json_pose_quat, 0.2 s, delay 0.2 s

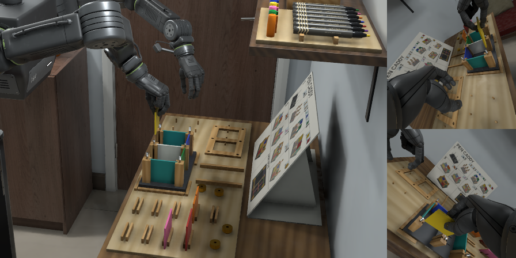R 443 47 176, 3 0 -100, 100 -1 3, 0, tips 13 31 104, 20 43 105, 5 45 105, -9 35 48, -18 35 43. L 504 235 161, 0 0 -100, -63 77 0, 32, tips 13 -17 104, 20 -61 105, 5 -62 106, -9 -34 55, -18 -32 50. Base. Camera 726 -1442 868, -11 89 -44, 99 14 4
{"right": {"position": [0.443, 0.047, 0.176], "rotation": [0.013, 0.709, 0.705, 0.011], "gripper": 0.000, "thumb": [0.013, 0.031, 0.104], "index": [0.020, 0.043, 0.105], "middle": [0.005, 0.045, 0.105], "ring": [-0.009, 0.035, 0.048], "little": [-0.018, 0.035, 0.043]}, "left": {"position": [0.504, 0.235, 0.161], "rotation": [0.000, 0.337, -0.942, 0.000], "gripper": 0.032, "thumb": [0.013, -0.017, 0.104], "index": [0.020, -0.061, 0.105], "middle": [0.005, -0.062, 0.106], "ring": [-0.009, -0.034, 0.055], "little": [-0.018, -0.032, 0.050]}, "base": [0.000, 0.000, 0.000]}

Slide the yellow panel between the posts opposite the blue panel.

{"right": {"position": [0.443, 0.044, 0.159], "rotation": [-0.009, 0.724, 0.689, 0.033], "thumb": [0.014, 0.039, 0.102], "index": [0.019, 0.039, 0.104], "middle": [0.005, 0.041, 0.103], "ring": [-0.008, 0.035, 0.048]}, "left": {"position": [0.504, 0.236, 0.161], "thumb": [0.012, -0.016, 0.104], "little": [-0.018, -0.033, 0.049]}}
